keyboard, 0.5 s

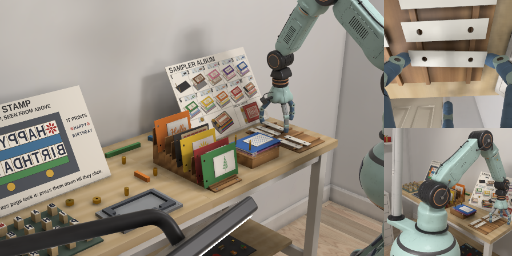R 337 792 2012, 7 100 6, -19 -4 98, 115, tips 0 -68 147, 57 34 147, -53 31 147. Base. Camera 821, 0 38 93, 100 -1 0

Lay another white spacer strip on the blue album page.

> a30 r72 s50 x3 index 1 1 -1 middle -1 0 0
